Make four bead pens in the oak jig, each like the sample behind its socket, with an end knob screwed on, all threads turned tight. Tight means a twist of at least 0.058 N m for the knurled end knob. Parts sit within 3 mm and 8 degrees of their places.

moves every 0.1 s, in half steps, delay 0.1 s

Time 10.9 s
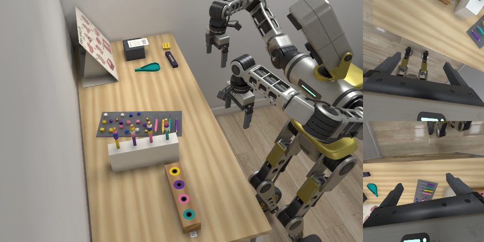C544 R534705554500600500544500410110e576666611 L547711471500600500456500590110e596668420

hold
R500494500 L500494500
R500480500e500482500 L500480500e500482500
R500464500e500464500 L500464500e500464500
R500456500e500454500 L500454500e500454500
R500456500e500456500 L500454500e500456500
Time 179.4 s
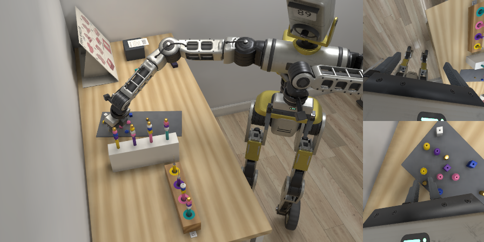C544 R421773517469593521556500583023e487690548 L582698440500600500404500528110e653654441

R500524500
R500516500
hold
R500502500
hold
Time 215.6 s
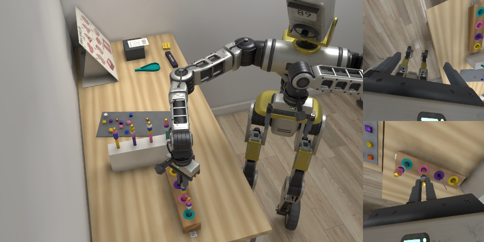C544 R499745423500600499432501573012e499689496 L582698440500600500404500528110e653654441

R500500500500610500500e500498502
R500500500500610500500
R500500500500610500500
R500502500500610500500e500500500
R500502500500610500500
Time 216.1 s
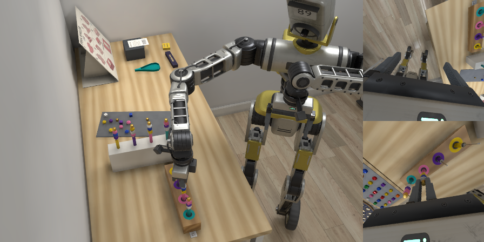C544 R499745423500600500537500593012e499690496 L582698440500600500404500528110e653653441

R500500500500612500500
R500500498500612500500
R500500498500610500500e500498500
R500500500500610500500
R500500500500610500500
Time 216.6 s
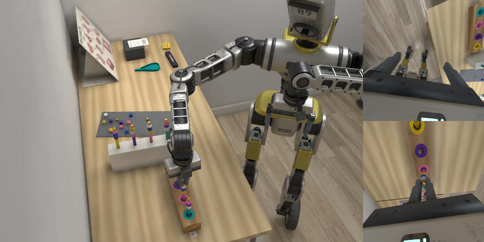C544 R499745423499600500597501526012e500690496 L582698440500600500404500527110e653654441

R500500500500610500500
R500500500500610500500e500498498
R500500500500612500500
R498500500500612500500
R498500500500610500500
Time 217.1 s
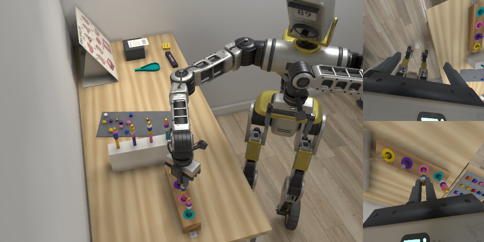C544 R500745423500600500564500423012e500691495 L582698440500600500404500528110e653654441

R498500500500610500500e500500502
R500500500500612500500
R498500500500604500500
R498500500500566500500
hold
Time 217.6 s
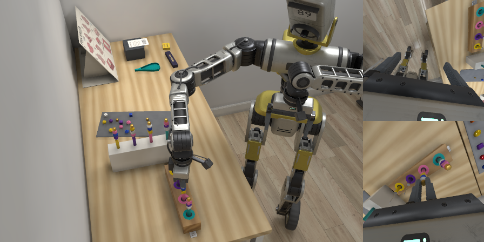C544 R500745423501600500474500403012e500691495 L582698440500600500404500528110e653654441

hold
R500500500500502502500
hold
hold
R498500500500530500500e500496502
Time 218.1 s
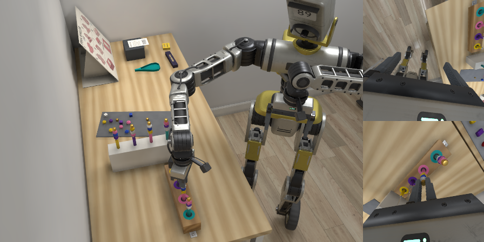C544 R500745423500600500469500405012e500691495 L582698440500600500404500528110e653654441

R498500500500556500500
R498500500500544500500
hold
hold
hold
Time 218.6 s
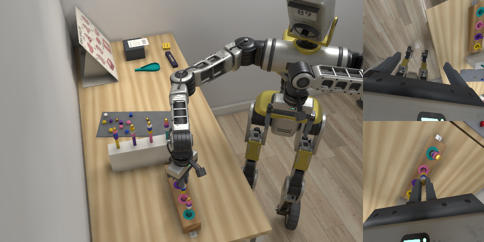C544 R500745423500600500445500417012e500691495 L582698440500600500404500528110e653654441

R500500500500532500500
R500500500500558500500
R500500500500544500500
R500500500500516500504
hold
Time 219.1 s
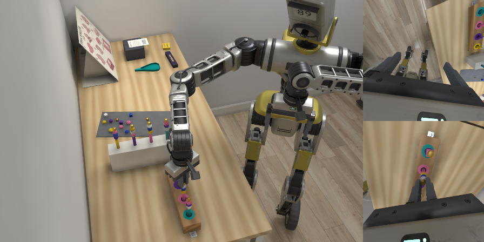C544 R499745423500600500424500436013e500692496 L582698440500600500404500528110e653654441

hold
hold
hold
R500500500500500500509
hold
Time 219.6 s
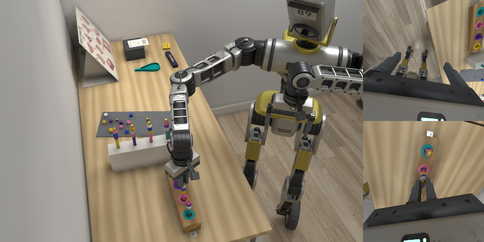C544 R500745423500600500424500436013e500692496 L582698440500600500404500528110e653654441

R500500500500500500509
R500500500500500500509
R500500500500500500509
hold
R500500500500500500510
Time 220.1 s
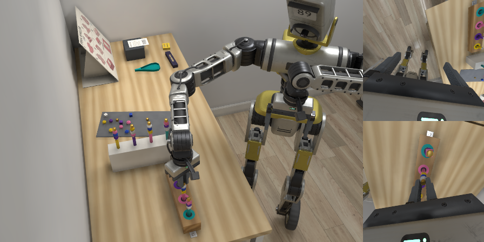C544 R500745423500600500424500436013e500692496 L582698440500600500404500528110e653654441

R500500500500500500506
hold
hold
hold
hold
R500480500500500500506
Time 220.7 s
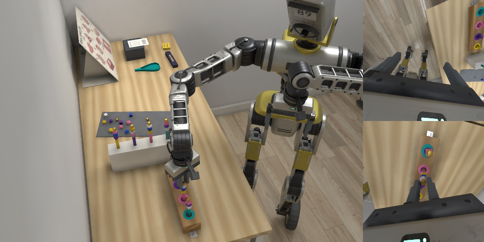C544 R499745423500600500424500436019e500692496 L582698440500600500404500528110e653654441

R498456501500498500500e498476501
R493432511500488500500e491464510
R486418525500478500500
R470418550500468500500
R456424574500460500500
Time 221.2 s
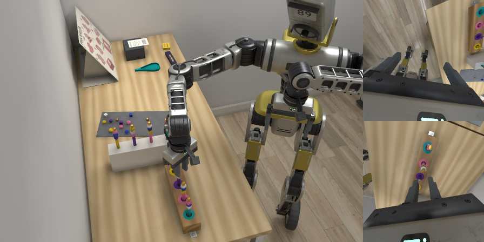C544 R496727429500600500434500425025e496684501 L582698440500600500404500528110e653654441

R446440590500456500500
R442454598502452500500
R442468601502450499500
R441478603500448498500
R439488605500444500500
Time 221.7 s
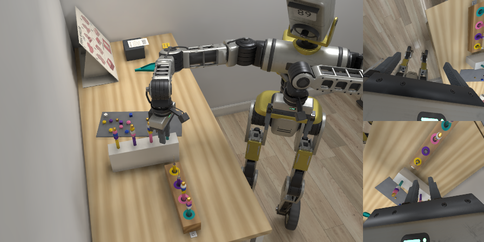C544 R481715455500600500474500403025e487682524 L582698440500600500404500528110e653654441

R437496604502442500500
R437504604502442500500
R439508605500440500500
R439514605500440500500
R439520603500440500500
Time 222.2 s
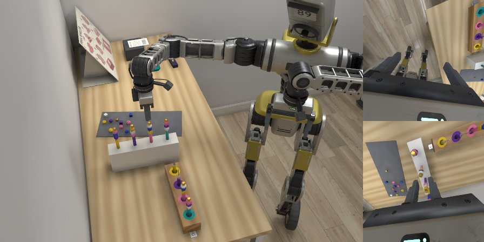C544 R465716481500600500523500403025e486683545 L582698440500600500404500528110e653654441

R440530601500440500500
R440536599502440500500
R442544598502440500500e517508559
R443550594500442500500e520508556
R446560590500444500500e518504547
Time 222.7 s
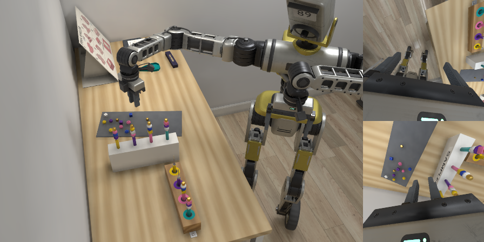C544 R448727511500600500574500433025e492685567 L582698440500600500404500527110e653654442

R450570585500446502500e516500539
R456582576500448502500e512502529
R460590567500450500500e507502516
R467600554500454500500e501504504
R474606541500458502500e496508491 Le500500500
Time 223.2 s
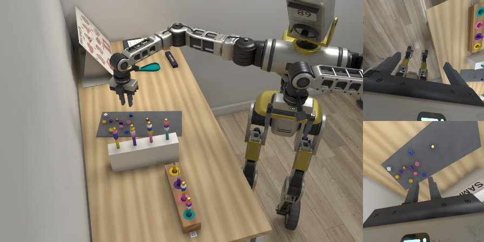C544 R437747530500600500596500470025e495685573 L582698440500600500404500528110e653654441

R484596525500466502500
R493580511500476500500
R499558504500488500500
R500536502500496502500
R500518502
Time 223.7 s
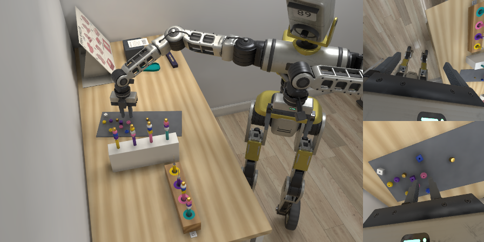C544 R434769535500600500600500493025e492687568 L582698440500600500404500528110e653654441

hold
hold
R500498498
R500502498
R500514498500498498500
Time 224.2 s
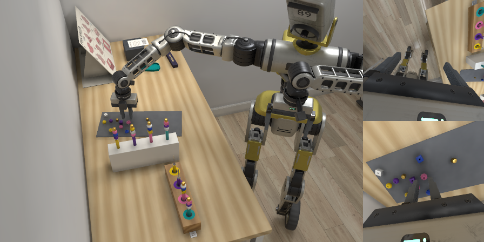C544 R434770535499600500600501493025e492687568 L582698440500600500404500528110e653654441

R502526499
R502532499
R500530500
R500522498500498500500
R500514500
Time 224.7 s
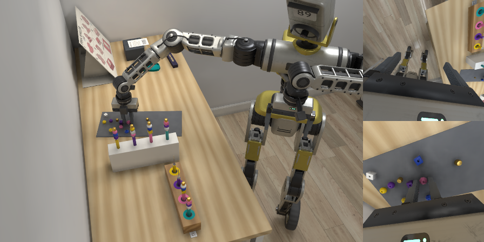C544 R434778534500600500600500495025e491688564 L582698440500600500404500528110e653654441

R500508500
hold
R500500500
hold
R500500500500500500489
R500500500
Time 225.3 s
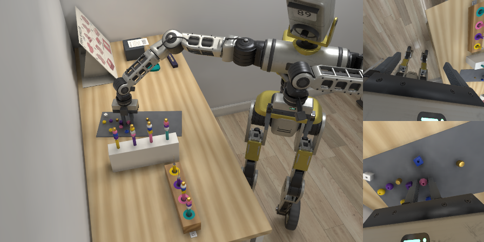C544 R434779534500600500600500495018e490688563 L582698440500600500404500528110e653654441

hold
hold
R500496500
R500478500
R500456498
R503430497500496500500
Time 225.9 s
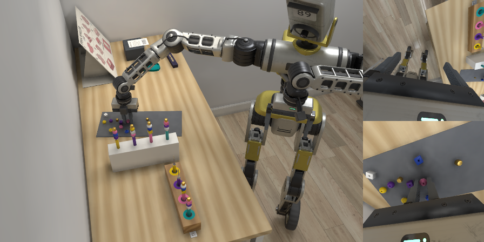C544 R434775534500600500600500495018e491688564 L582698440500600500404500528110e653654441

R506408493500492500500
R510392484500490500500
R517384473500486498500e512498521
R526384461500484498500e506502512
R535390448500482500500e497502497
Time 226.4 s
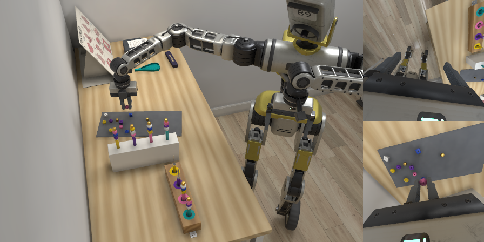C544 R438745529500600500600500506018e495686573 L582698440500600500404500528110e653654441

R542400436500482500500
R548408425500480498500
R552420416500478498500
R556430408500478500500
R561440405500480500500
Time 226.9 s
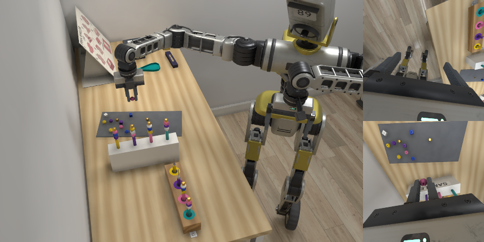C544 R451721508500600500597500524018e491685565 L582698440500600500404500528110e653654441

R564450402500480498500
R565462398500478498500
R565470396500478500500
R567480397500478500500
R568488395498480500500
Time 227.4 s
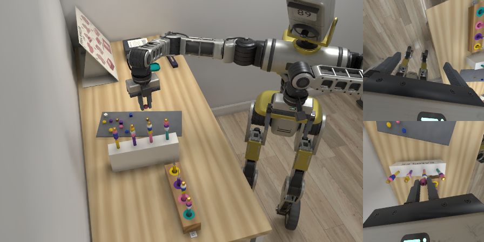C544 R469711481500600501590500543018e486683545 L582698440500600500404500528110e653654441

R568500395498480500500e500488414
R568512395500480500500
R565524396500482500500
R564538400498484500500
R558558409498484500500
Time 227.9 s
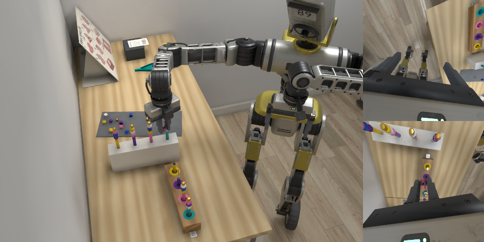C544 R487715452500600500581500558018e488682521 L582698440500600500404500528110e653654441

R552572420498484500500
R535578445500488500500
R519576470500492500500
R507558487e501512494
R501538496498498501500
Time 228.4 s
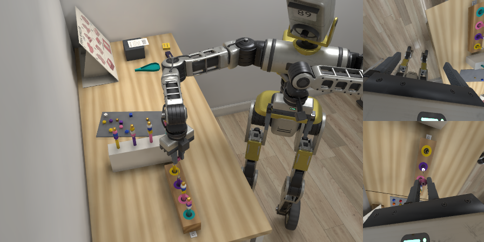C544 R495733439500600501575500566018e491687511 L582698440500600500404500528110e653654441

R498516500
hold
R500500502
hold
R500502500
R500514500
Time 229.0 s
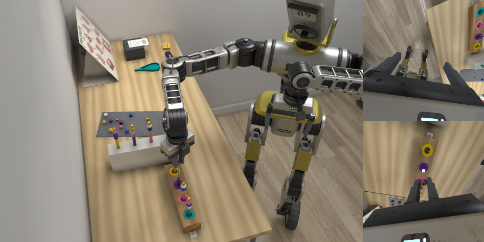C544 R495737439499600500575501566018e491688511 L582698440500600500404500528110e653654442

R500526502
R500530502
R500526500
R500520500
R500518500
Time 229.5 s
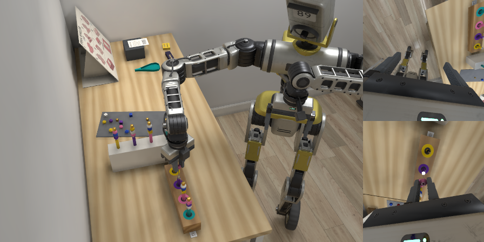C544 R495743439499600500575501566018e491690511 L582698440500600500404500528110e653654442

R500528500
R498540500
R498548500
R500546500
R502534500
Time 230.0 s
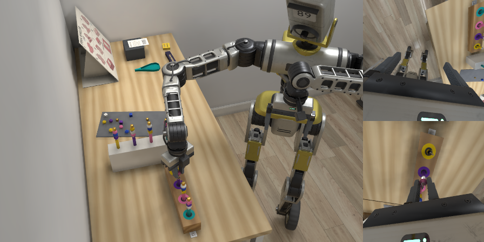C544 R495754439499600500575501566018e491694511 L582698440500600500404500528110e653654442

R500516500
R500504500
hold
R500500500
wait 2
R500500500500500500510
R500500500500500500505
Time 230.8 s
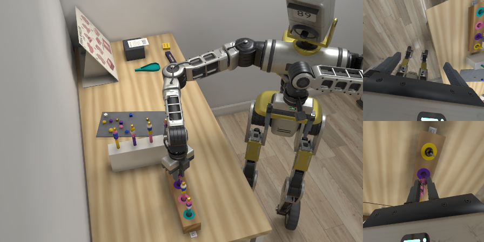C544 R495756439499600500575501566018e492695511 L582698440500600500404500528110e653654442

hold
hold
R500490500
R500470500
R500444500
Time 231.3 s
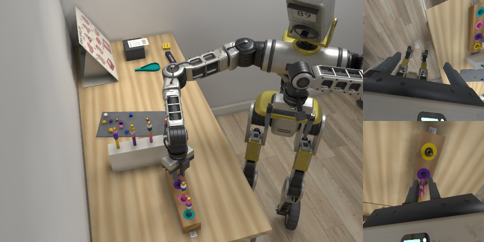C544 R495755439499600500575501566023e491694511 L582698440500600500404500528110e653654442

R500420500
R492404508e495460505
R477398528
R460404550
R443422569
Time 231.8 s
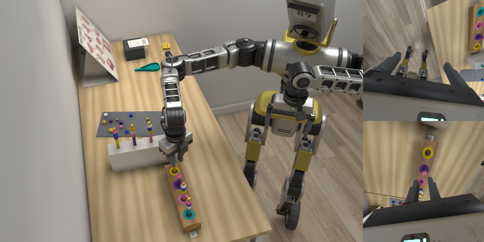C544 R492731443499600499575501566023e489685517 L582698440500600500404500528110e653654442

R434440581
R428456588
R423468591
R421478593502500500500
R421486594503498503500
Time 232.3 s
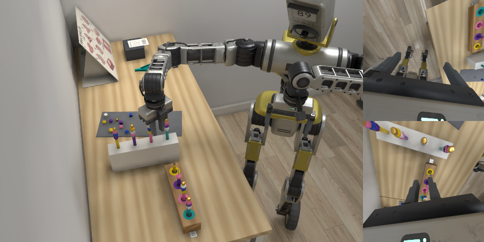C544 R475718463499600499575501566023e486683532 L582698440500600500404500528110e653654442

R418492596506498508500
R418498598510496511500
R418504598512496511500
R418512598513496513500
R418516598513496515500
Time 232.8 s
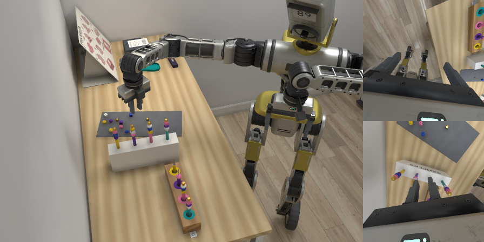C544 R453716490493600506573501568023e487684549 L582698440500600500404500528110e653654442

R418522596513496515500
R418528596515496516500
R421534594515496516500
R423540593515496516500
R424550589515496516500
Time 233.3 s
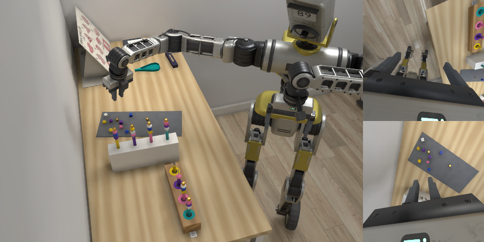C544 R429724519478596519570502571023e490685561 L582698440500600500404500528110e653654442

R427558586515496516500
R430568580515496516500
R436580571513496515500
R447592562511496513500
R456602549512496511500
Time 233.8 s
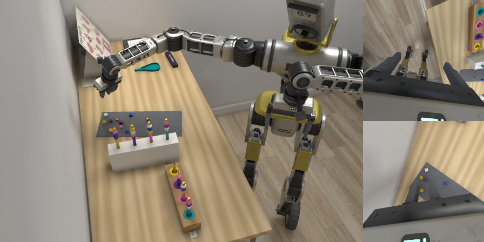C544 R410742541465588531567501574023e490685562 L582698440500600500404500528110e653654442

R467602535510496511500
R481592518506498510500
R492574506504500507500
R498552501
R500532498
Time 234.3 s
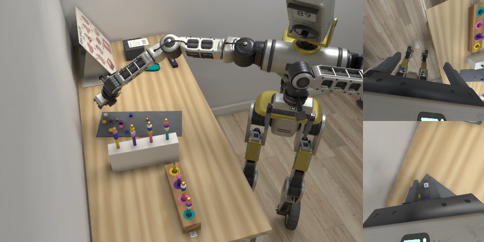C544 R404766549457583537565500576023e488690553 L582698440500600500404500528110e653654442

hold
hold
hold
R500500500
R500502500
R502514500
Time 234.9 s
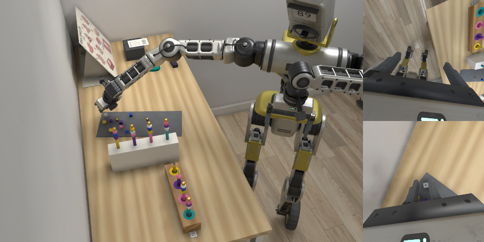C544 R404769548457583537566500575023e487691552 L582698440500600500404500528110e653654442

R504528499
R502532499
R500530498500498498500
R500524500
R500518500500500500500
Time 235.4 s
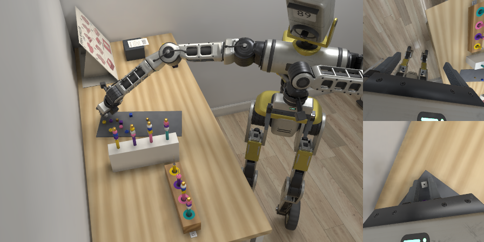C544 R404776548458583536565500576023e487695548 L582698440500600500404500528110e653654442

R500508500
hold
hold
R500500500500500500487
hold
hold
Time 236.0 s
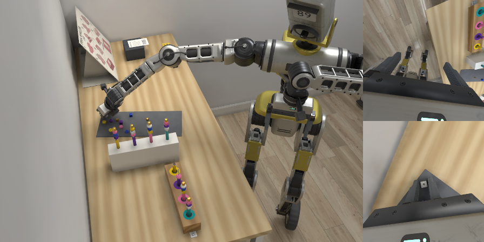C544 R404777548458583536565500576014e487695547 L582698440500600500404500528110e653654442

hold
R500490500
R500470500
R502444499
R507420496
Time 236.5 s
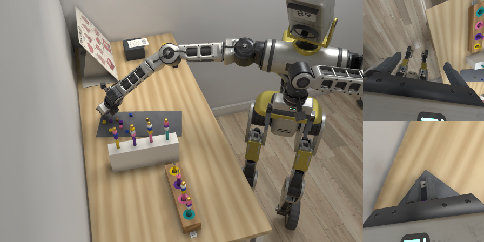C544 R404773548458583537565500576014e487691551 L582698440500600500404500528110e653654442

R515404487
R527394473
R538392460500496498500
R550398446499488496500
R559410434499480496500
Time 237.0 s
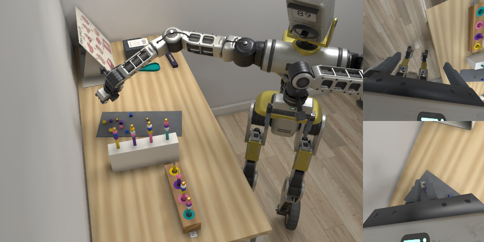C544 R410749543457583536564500577014e491684563 L582698440500600500404500528110e653654442

R567422425499472496500e510496527
R572432418497468493500e508502518
R576442413497464493500
R579452409497462495500
R581460406499460496500
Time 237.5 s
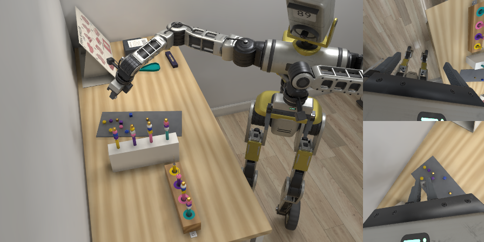C544 R428727522453585523542500591014e494683570 L582698440500600500404500528110e653654442

R584466403499460496500
R587472401499460498500
R587476401498458500500
R586480403500460502500
R586486403499462504500
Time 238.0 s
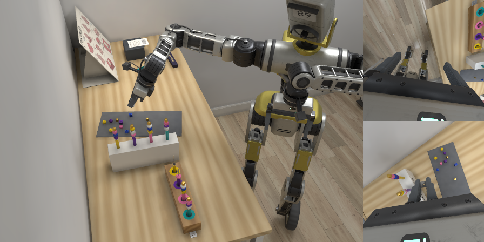C544 R453717494449586501502501600014e490684563 L582698440500600500404500528110e653654442

R587494401499464504500
R586498403499466504500
R586504403499470504500
R588510405499478504500e491508406 Le498500500
R587518407499486504500
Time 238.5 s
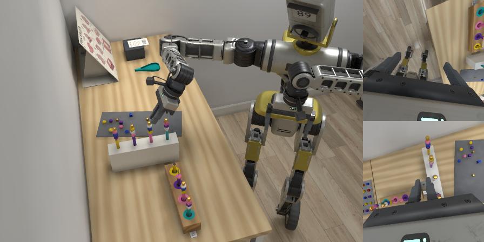C544 R476716467448584484472501596014e486687541 L582698440500600500404500528110e653654442

R585526409500492502500
R580542414
R568554428
R549562448
R530560470
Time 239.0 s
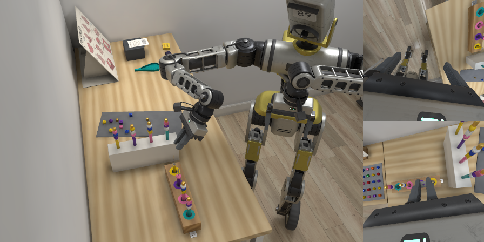C544 R497727445447583482467500595014e490692515 L582698440500600500404500528110e653654442

R513546489
R503528497
R500514500
hold
hold
